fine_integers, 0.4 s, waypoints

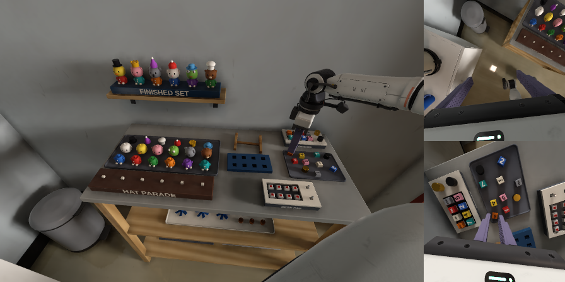R 428 -546 42, -1 1 -100, -48 88 1, 24. L 508 302 311, 0 0 -100, 0 -100 0, 128. Base. Head -29 42. Camera 143 -40 519, 65 -36 -67, -48 -88 0
42757,-54619,4151,7724,-30409,-115,2394,50832,30201,31135,31415,17,16,12800,0,0,0,-5004,7356

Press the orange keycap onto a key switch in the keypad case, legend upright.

42853,-54570,3666,7638,-30440,56,2394,50816,30219,31132,31414,19,8,12800,-3,0,2,-5002,7357
